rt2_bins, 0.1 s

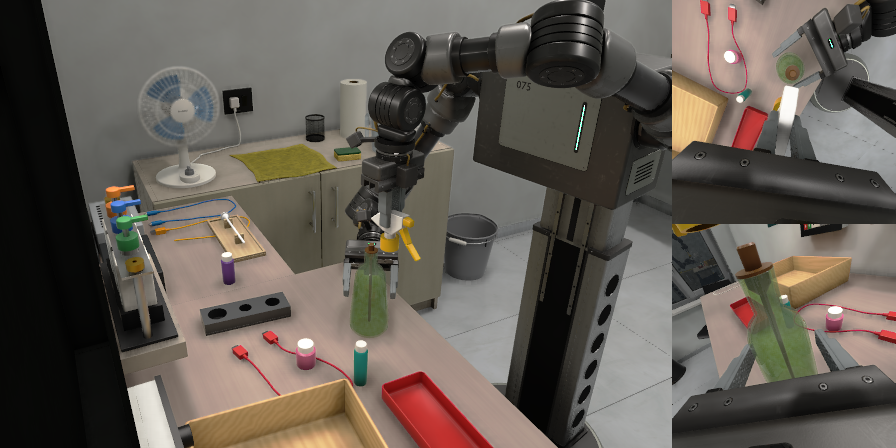R 526 -93 97, 66 69 -31, 72 -69 0, 83. L 524 -43 278, 1 0 -100, -100 0 -1, 17. Base. Camera 1196 639 752, -56 -70 -45, -78 62 0

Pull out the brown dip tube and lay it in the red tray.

0 128 128 131 130 126 132 63 128 147 129 129 128 138 227 128 128 128
